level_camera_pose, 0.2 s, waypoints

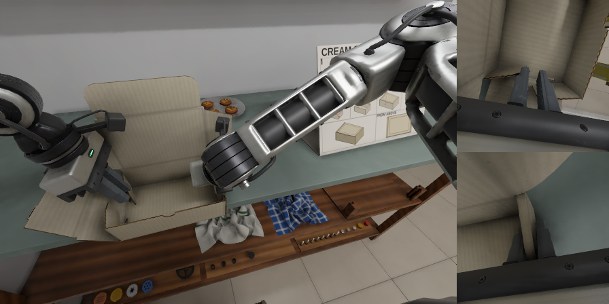R -34 337 291, -17 80 57, 96 1 27, 12. L -216 297 210, 25 96 8, 26 1 -96, 14. Base. Camera 364, 0 67 75, 100 0 0
R492584323483580557596501527012 L446574303525596508526501404014 B500500500

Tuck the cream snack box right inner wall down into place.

R492586324485580559596499526011 L445576302524597510543499410022
